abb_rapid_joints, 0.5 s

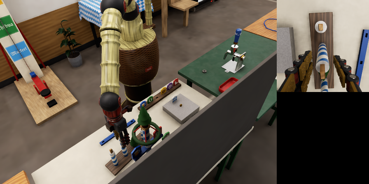R joints 39 49 21 59 0 51 40, 611 -466 158, -1 0 -100, -98 -19 1, 46. Torso joints 277. Base. Camera 1168 -638 1012, -63 34 -69, 56 82 -10
MoveAbsJ [38.8,49.5,20.8,59.0,-0.1,51.0,40.1], vmax, fine, tool0;
g_MoveTo 46.0;
Set_torso [276.8];
Set_base [0.0,0.0,0.0];

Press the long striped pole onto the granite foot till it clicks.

MoveAbsJ [38.8,49.8,20.6,58.8,0.0,51.2,40.0], vmax, fine, tool0;
g_MoveTo 6.0;
